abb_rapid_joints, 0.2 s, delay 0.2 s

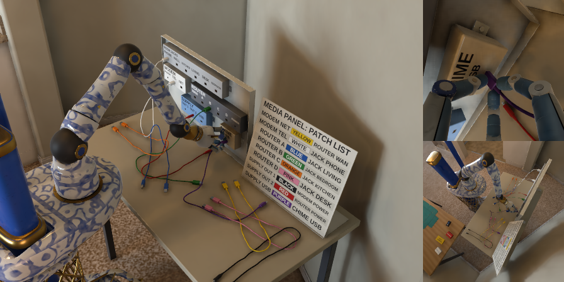R joints -6 52 -24 114 -15 -37 -147, 645 -139 869, 76 -17 -63, -60 19 -78, 14, tips 0 -18 146, 11 7 142, -12 7 143. Torso joints 571. Base. Camera -570 -1078 2030, 62 50 -60, 63 -78 0
MoveAbsJ [-6.4,52.2,-24.1,114.3,-15.2,-36.9,-147.4], vmax, fine, tool0;
g_MoveTo 13.8;
Set_thumb [0.0,-17.7,146.3];
Set_index [11.3,6.8,142.4];
Set_middle [-11.8,7.2,142.6];
Set_torso [571.2];
Set_base [0.0,0.0,0.0];

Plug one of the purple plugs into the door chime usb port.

MoveAbsJ [-6.4,52.6,-24.0,113.8,-15.0,-37.0,-147.4], vmax, fine, tool0;
g_MoveTo 28.3;
Set_thumb [0.0,-19.1,146.1];
Set_index [23.9,9.8,141.9];
Set_middle [-20.5,10.3,142.2];
Set_base [0.3,-0.1,0.0];
